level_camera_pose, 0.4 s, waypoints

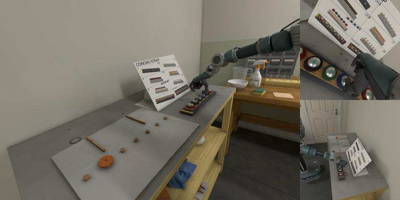R 276 306 814, 0 100 -1, -76 0 65, 25, tips 16 19 106, 16 74 107, 6 44 74, -10 40 66, -21 39 60. Base. Camera 352, -3 37 93, 100 9 0
R569577453500600499424500565025t500500500i500500500m500500500r500500500l500500500 B500500500

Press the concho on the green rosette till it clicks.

R561577444500600499424500565025t500499501
